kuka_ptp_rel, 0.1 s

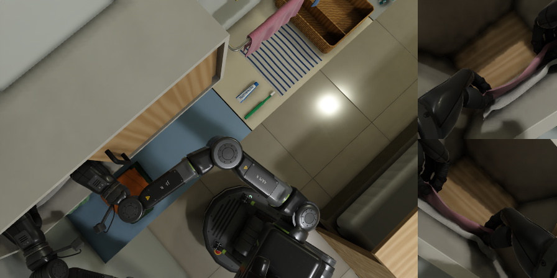R joints 117 9 -92 76 13 -77 82, 722 -5 381, 82 -18 -54, 55 -3 84, 0, tips 17 43 123, 21 57 125, 4 56 125, -13 51 122, -27 53 109. L joints 85 14 -14 66 46 -54 -13, 774 163 380, 68 -33 -65, -58 29 -76, 0, tips 16 -42 124, 21 -56 126, 4 -55 125, -13 -49 122, -27 -51 109. Torso joints 185. Base. Camera 377 -177 1179, 6 -10 -99, -85 -53 0

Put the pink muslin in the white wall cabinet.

R: PTP_REL {A1 0.18, A2 -0.04, A3 0.17, A4 0.00, A5 0.18, A6 -0.10, A7 -0.22}
R: GRIP(7.4)
R: SET_thumb({thumb_x 0.0, thumb_y -6.2, thumb_z 2.1})
R: SET_index({index_x 0.1, index_y 3.9, index_z 1.1})
R: SET_middle({middle_x -0.1, middle_y 3.0, middle_z 1.0})
R: SET_ring({ring_x 0.0, ring_y 4.4, ring_z 0.0})
R: SET_little({little_x 0.0, little_y 1.4, little_z 0.0})
L: PTP_REL {A1 0.08, A2 0.04, A3 0.01, A4 0.12, A5 -0.03, A6 -0.16, A7 0.12}
L: GRIP(5.5)
L: SET_thumb({thumb_x 0.0, thumb_y 7.1, thumb_z 2.0})
L: SET_index({index_x 0.9, index_y -5.2, index_z 2.0})
L: SET_middle({middle_x 0.2, middle_y -4.1, middle_z 1.1})
L: SET_ring({ring_x 0.0, ring_y -4.4, ring_z 0.0})
L: SET_little({little_x -0.2, little_y -5.4, little_z 0.0})
